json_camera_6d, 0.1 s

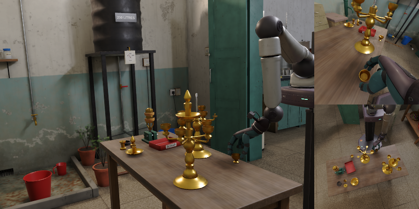R 354 220 1241, -29 95 -7, -53 -10 84, 47, tips 15 17 124, 24 80 125, 6 80 125, -10 41 65, -21 39 59. Base. Camera 462, -5 -99 -15
{"arm": {"position": [0.354, 0.220, 1.241], "rotation": [-0.794, -0.285, -0.537, -0.533, -0.099, 0.840], "gripper": 0.047, "thumb": [0.015, 0.017, 0.124], "index": [0.024, 0.080, 0.125], "middle": [0.006, 0.080, 0.125], "ring": [-0.010, 0.041, 0.065], "little": [-0.021, 0.039, 0.059]}, "base": [0.000, 0.000, 0.000]}

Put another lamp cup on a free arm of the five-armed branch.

{"arm": {"position": [0.353, 0.223, 1.240], "rotation": [-0.794, -0.285, -0.538, -0.534, -0.098, 0.840], "gripper": 0.045, "thumb": [0.015, 0.017, 0.124], "index": [0.024, 0.078, 0.125], "middle": [0.006, 0.078, 0.125], "ring": [-0.010, 0.040, 0.065], "little": [-0.022, 0.039, 0.060]}, "base": [0.000, 0.000, 0.000]}
